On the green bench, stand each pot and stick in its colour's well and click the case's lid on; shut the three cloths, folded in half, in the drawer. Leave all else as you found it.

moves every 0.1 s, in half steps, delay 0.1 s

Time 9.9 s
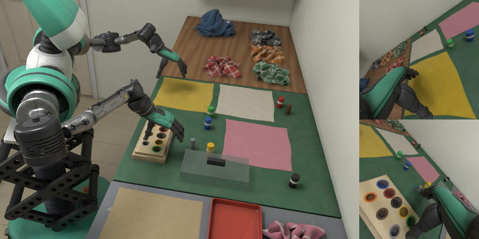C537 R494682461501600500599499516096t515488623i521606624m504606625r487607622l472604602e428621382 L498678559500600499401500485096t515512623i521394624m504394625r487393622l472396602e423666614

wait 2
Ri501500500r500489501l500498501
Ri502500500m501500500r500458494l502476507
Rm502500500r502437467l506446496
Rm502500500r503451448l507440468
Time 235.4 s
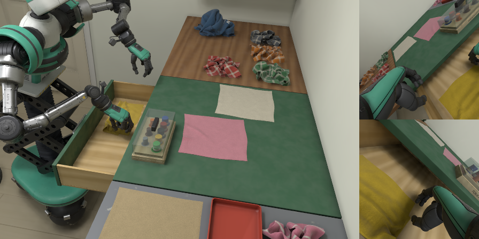C537 R446725522499600500600501495032t515523624i524571626m506570626r490540566l479539560e353691474 L463686578500600500407500538029t515475624i524431625m507432625r490460566l478460559e430636674

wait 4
R500500500
R500504500
R500508500
R500512502500502498500
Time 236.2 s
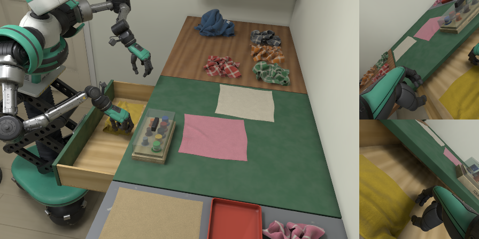C537 R446726522499600500600501495032t515523624i524571626m506570626r490540566l479539560e353691474 L463686578500600500407500538029t515475624i524431625m507432625r490460566l478460559e430636674

R500512502
R498512500500500498500
R498512500500500498500
R500512500
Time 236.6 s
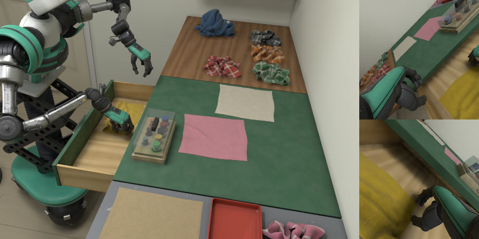C537 R446729522501600500600499495032t515523624i524571626m506570626r490540566l479539560e352692474 L463686578500600500407500538029t515475624i524431625m507432625r490460566l478460559e430636674

R500508500502500498500
R500506500
hold
hold
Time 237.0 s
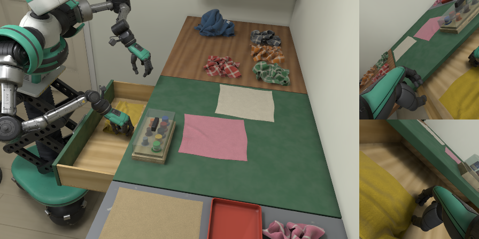C537 R447730522502600500600498495032t515523624i524571626m506570626r490540566l479539560e351692475 L463686578500600500407500538029t515475624i524431625m507432625r490460566l478460559e430636674

hold
R500502500
hold
R500504500
hold
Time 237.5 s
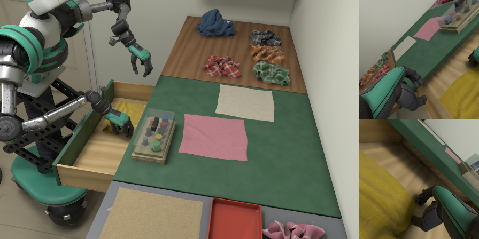C537 R447731522502600500600498495032t515523624i524571626m506570626r490540566l479539560e351693475 L463686578500600500407500538029t515475624i524431625m507432625r490460566l478460559e430636674

hold
hold
Rt499500501
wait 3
R500504500t500504500i500497500m500497500
R502504500t500507500i500494500m500494500
R504504499
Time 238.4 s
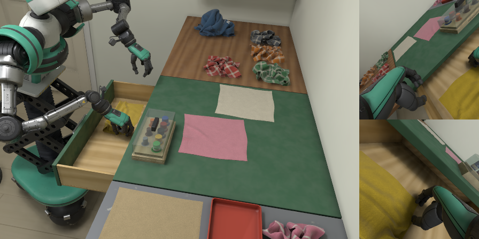C537 R447731522502600500600498495027t515525625i524568626m506567626r490540566l479539560e351693475 L463686578500600500407500538029t515475624i524431625m507432625r490460566l478460559e430636674

R506504499t500507500i500494500m500494500
R506504499t500507500i500494500m500494500
R506504499t500507500i500494500m500494500
R506504499t501508499i500494500m500494500
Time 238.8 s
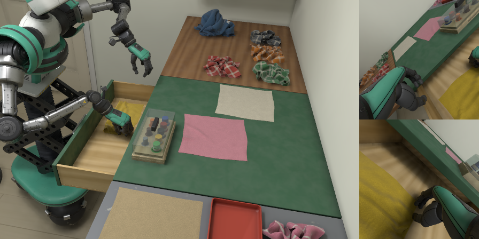C537 R448731522502600500600498495014t514531625i524561626m506561626r490540566l479539560e352693475 L463686578500600500407500538029t515475624i524431625m507432625r490460566l478460559e430636674

R506504499t501513496i499494498m500494498r500500499l500500499
R506504499t502521492i498490496m499490495r500500497l500500497
Rt502518493i498491497
R504502499t502512496i499494498m500496498r500500497l501500497
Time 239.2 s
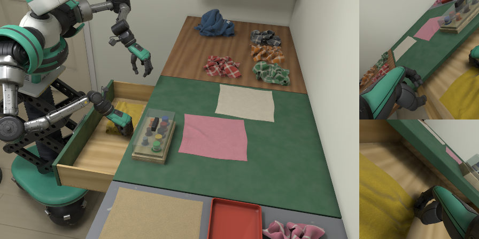C537 R449731522502600500600498495000t515543622i523555624m506552623r490540564l479539558e353693476 L463686578500600500407500538029t515475624i524431625m507432625r490460566l478460559e430636674

R504502499t501510496r500500497
Rt501508497i499495498m500499500r500500497l501501498
Rt501505498i499496499m500500501r500500497l500500498
Rt501503499i500497499m500501501r500500497l500500498
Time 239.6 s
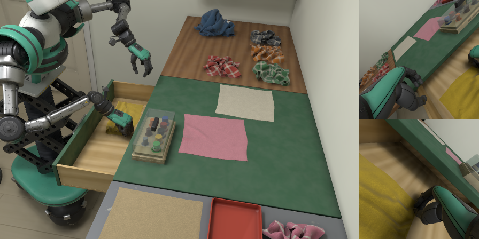C537 R449731522502600500600498495000t515543623i523555625m506551623r490540561l479540555e353693476 L463686578500600500407500538029t515475624i524431625m507432625r490460566l478460559e430636674

R500502500t501502500i500498500m500501501r500501498l500500498
Rt500501500l500501499
Ri500499500m500502500r499502500l500501500
Rt501500500m500501500r499501501l500500502
R500500500t500499501m500501501r500500503
R500496500m500501501r500499503l500499503
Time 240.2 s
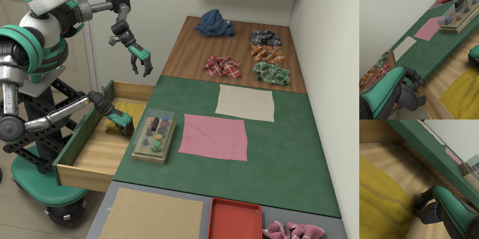C537 R450731522502600500600498495000t515541623i524554625m506554624r490541559l479540554e353693476 L463686578500600500407500538029t515475624i524431625m507432625r490460566l478460559e430636674

R500494500i500501500r500500503
R500492500i500500501l501500502
Rr500500502l501500502
Rt500497500i500501500m500501500r500500502l500500502
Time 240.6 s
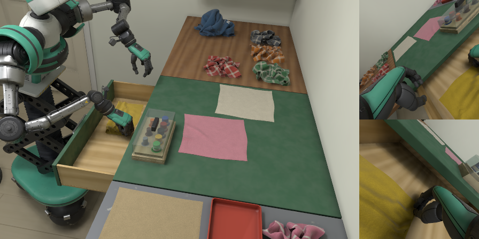C537 R450730522502600500600498495000t515540624i524555625m506554625r490541562l479539556e353693476 L463686578500600500407500538029t515475624i524431625m507432625r490460566l478460559e430636674

Rr500500502
Rt500498500m500501500r500500502l500500502
Rt500497500i500503500m500503500
R500498500t500492500i500508500m500508500r500499501
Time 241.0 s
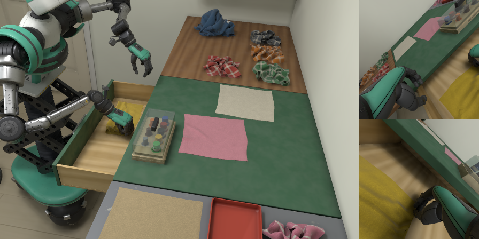C537 R450730522502600500600498495002t515538624i524556625m506555625r490541565l478539559e353693476 L463686578500600500407500538029t515475624i524431625m507432625r490460566l478460559e430636674

R498496500t500487500i500513500m500513500
R498494500t500489500i500511500m500511500
R498492502
R498488502
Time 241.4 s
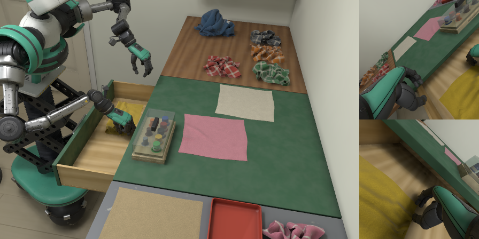C537 R449729522502600500600498495028t515525624i524569625m506569625r490540566l478539560e354693476 L463686578500600500407500538029t515475624i524431625m507432625r490460566l478460559e430636674

R498486500
R498484500
R497482503
R495478503500498500500
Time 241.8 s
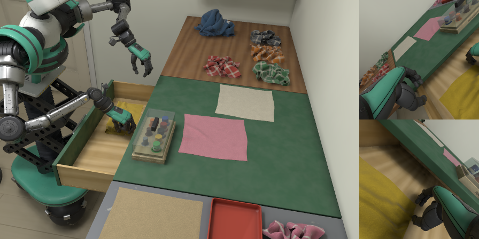C537 R449727522502600500600498495030t515524624i524570625m506570625r490540566l478539560e354693475 L463686578500600500407500538029t515475624i524431625m507432625r490460566l478460559e430636674

R495474503498496502500
R495472505e511488493
R495472507500498502500e511490493
R495474505
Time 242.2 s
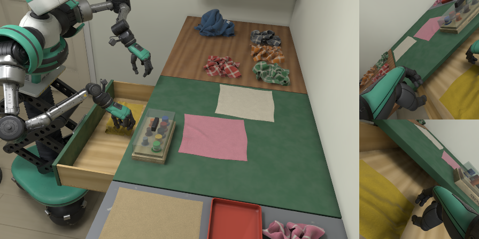C537 R448722523501600500600499496030t515524624i524570625m506570625r490540566l478539560e355691474 L463686578500600500407500538029t515475624i524431625m507432625r490460566l478460559e430635674

R497480503500498502500
R498484500
R498490502
hold
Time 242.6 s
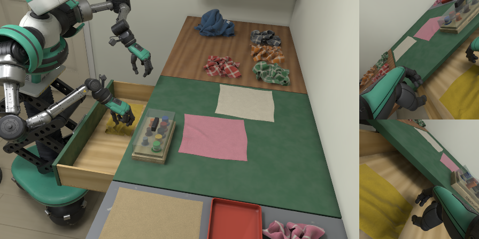C537 R447717524500600500600500497030t515524624i524570625m506570625r490540566l478539560e357690474 L463686578500600500407500538029t515475624i524431625m507432625r490460566l478460559e430635674

hold
hold
R500502500500500502500
R502504502501502506500
R503508503500506510500
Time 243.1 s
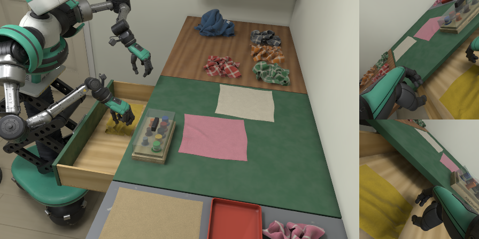C537 R447717524499600500600501497030t515524624i524570625m506570625r490540566l478539560e357690474 L463686578500600500407500538029t515475624i524431625m507432625r490460566l478460559e430635674

R506514507502508516500
R506518509502510520500
R508520508501512524500
R508522508501512524500
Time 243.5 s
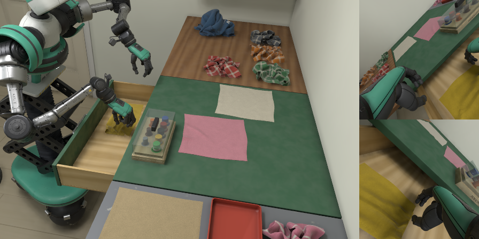C537 R448720525489599502599511492030t515524624i524570625m506570625r490540566l478539560e363693477 L463686578500600500407500538029t515475624i524431625m507432625r490460566l478460559e430635674

R508522508501512524500
R504520507502510520500
R503516505501506514500
R502514502
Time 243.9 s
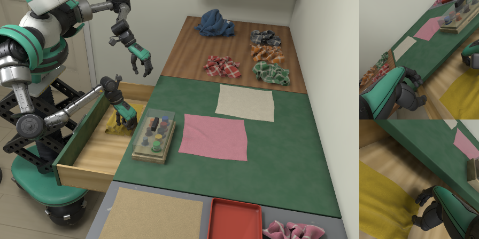C537 R449724527472596505595528484030t515524624i524570625m506570625r490540566l478539560e370695483 L463686578500600500407500538029t515475624i524431625m507432625r490460566l478460559e430635674

R500512500500502502500
R498512500
R500512500
R500512500
